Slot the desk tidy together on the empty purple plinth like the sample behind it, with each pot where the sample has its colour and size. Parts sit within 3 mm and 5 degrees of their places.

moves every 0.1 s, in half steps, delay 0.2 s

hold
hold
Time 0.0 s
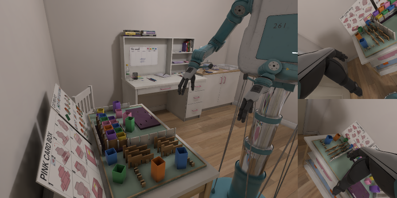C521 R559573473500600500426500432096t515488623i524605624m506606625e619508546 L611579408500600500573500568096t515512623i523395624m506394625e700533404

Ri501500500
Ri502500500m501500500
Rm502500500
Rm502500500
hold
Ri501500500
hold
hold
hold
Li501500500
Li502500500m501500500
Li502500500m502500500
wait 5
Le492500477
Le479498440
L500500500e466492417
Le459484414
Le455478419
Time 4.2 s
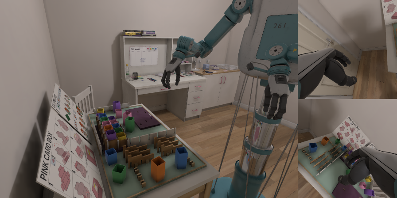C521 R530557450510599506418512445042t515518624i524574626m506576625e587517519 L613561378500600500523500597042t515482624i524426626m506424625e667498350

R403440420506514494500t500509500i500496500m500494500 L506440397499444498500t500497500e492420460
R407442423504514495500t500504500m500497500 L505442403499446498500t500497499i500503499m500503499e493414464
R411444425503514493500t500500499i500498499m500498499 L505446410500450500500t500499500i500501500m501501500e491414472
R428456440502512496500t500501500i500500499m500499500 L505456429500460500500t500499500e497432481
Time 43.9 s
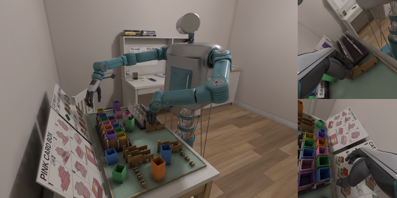C521 R421592468500600500467500405062t515508624i524585625m507585625e465539552 L507621464502600501545500411011t514466625i524441626m506439625e579553418

R486492514 L579460428500482500500
L586472420500482500500
L587482418498482501500
L589486417498482501500
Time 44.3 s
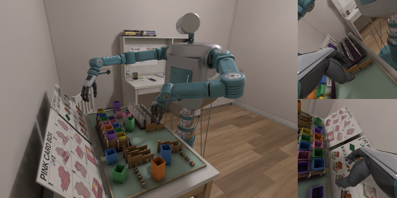C521 R414588476500600500467500405062t515508624i524585625m507585625e464537555 L518609454501600501552501415026t515473624i524433625m506432625e593545411

L590488418500482500500e609468504
L588488419499482498500
L580488422499484498500
L573490429500486500500
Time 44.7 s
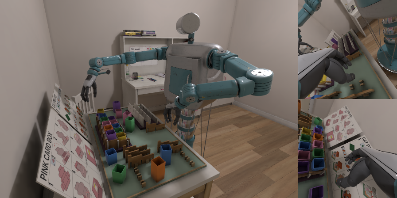C521 R413588476500600500467500405062t515508624i524585625m507585625e464537555 L536606437500600501563501423026t515474624i524433626m506433625e618540410

L558492447500488500500
L539494464499492498500
L517498482499496498500
L506500494
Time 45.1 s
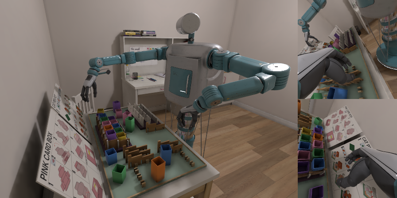C521 R414588476500600500467500405062t515508624i524585625m507585625e464537555 L552603422499600500571501430026t515474624i524433626m506433625e634536414

hold
hold
hold
B500502496
B500507484
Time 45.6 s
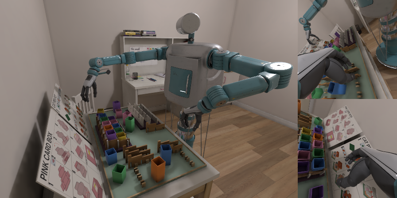C521 R413588476500600500467500405062t515508624i524585625m507585625e464537555 L554603420500600500572500431026t515474624i524433626m506433625e636535415

B500513467
B501520451
B502524441
B502526436
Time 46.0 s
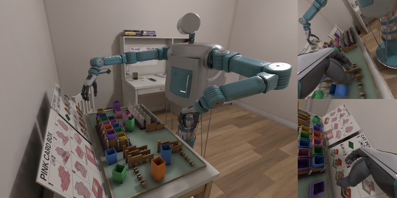C521 R412588482500600500463500407062t515508624i524585625m507585625e466537558 L550603419500600500569500427026t515474624i524433626m506433625e631535410

B501526436
B501523441
B501519452
B501513467
